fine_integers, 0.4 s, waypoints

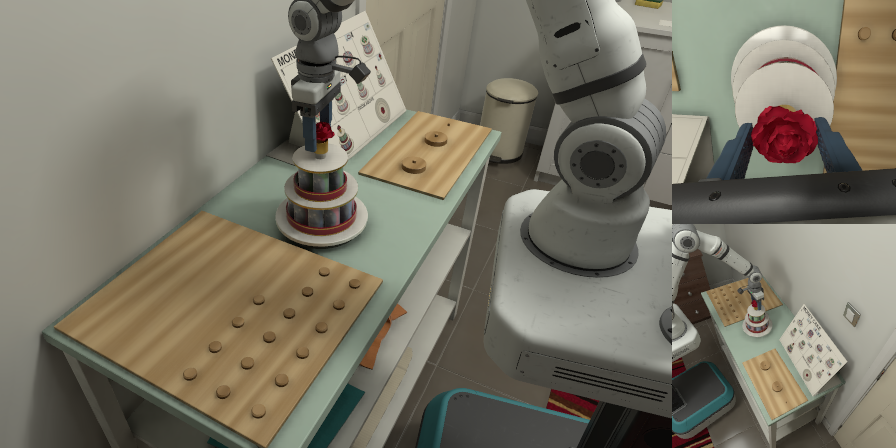R 550 -144 957, -1 0 -100, 9 100 0, 56. Base. Camera 238 690 1447, 25 -75 -62, -95 -32 0
55008,-14401,95740,-1441,-31330,-44,5625,0,0,0

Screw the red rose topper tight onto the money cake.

54968,-14442,97128,-1425,-31315,-40,6181,-4,-4,2
